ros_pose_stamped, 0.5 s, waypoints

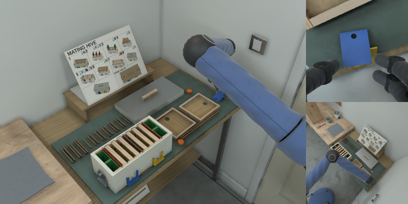R -187 -1007 66, -25 -5 -97, -19 -98 10, 54, tips 0 -39 177, 15 38 178, -15 38 178. Base. Camera 818 -18 1189, -36 -65 -66, -87 49 -1
pose: {position: {x: -0.1869, y: -1.0066, z: 0.0656}, orientation: {x: 0.986, y: -0.102, z: -0.122, w: 0.040}}
gripper: {position: 0.0545}
thumb: {thumb_x: 0.0000, thumb_y: -0.0391, thumb_z: 0.1767}
index: {index_x: 0.0152, index_y: 0.0376, index_z: 0.1783}
middle: {middle_x: -0.0152, middle_y: 0.0381, middle_z: 0.1782}
base: {forward: 0.0000, left: 0.0000, turn_left: 0.000}

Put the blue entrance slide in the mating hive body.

pose: {position: {x: -0.1868, y: -1.0072, z: 0.0577}, orientation: {x: 0.986, y: -0.101, z: -0.123, w: 0.041}}
gripper: {position: 0.0531}
thumb: {thumb_x: 0.0000, thumb_y: -0.0367, thumb_z: 0.1767}
index: {index_x: 0.0152, index_y: 0.0351, index_z: 0.1783}
middle: {middle_x: -0.0152, middle_y: 0.0356, middle_z: 0.1782}
base: {forward: 0.0001, left: 0.0000, turn_left: 0.000}
